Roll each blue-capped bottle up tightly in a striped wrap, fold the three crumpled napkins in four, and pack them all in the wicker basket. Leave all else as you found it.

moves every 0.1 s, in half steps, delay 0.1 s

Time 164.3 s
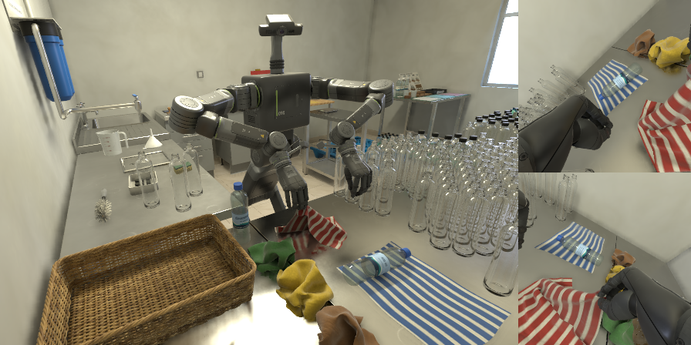C522 R530613452515599501535496407000t517546622i521558626m504553625r488549621l473551609e441536466 L579613468501600496465504594000t514456622i522448626m504450625r487449621l472447609e625537544

L490512490500522500500t499513501i500494499m500492500r500492500l500492500
L487514488500526500500t500507501i501494500m500495500r500496500l500495500
L487518486500528500500t500508500i500490499m500492500r500492500l500493500
L487518484500528500500t501503501i499494500m500496501r500496500l500496500
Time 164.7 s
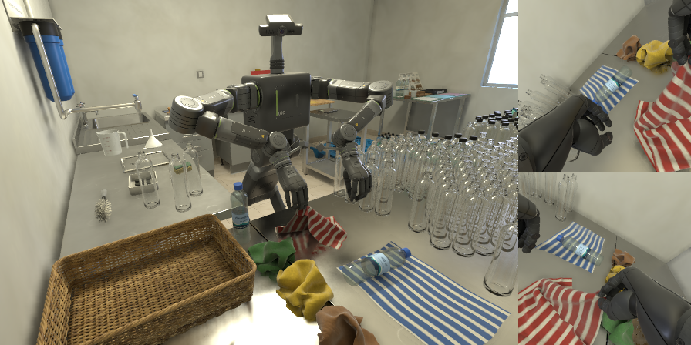C522 R530613452515599501535496407000t517546622i521558626m504553625r488549621l473551609e441536466 L577615466501600496480504598008t514466623i522443626m504443625r487442621l472440609e625538544

L486520482500528500500t501507501i499491500m500492501r500492500l501492500
L484520483500528500500t500503500i499496500m500496500r500496500l500496500
L482522481500528502500t500508500i500492500m500492500r500492500l500492500e483502485
L482522481500526502500t500502500i500498500m500498500r500498500l500498500
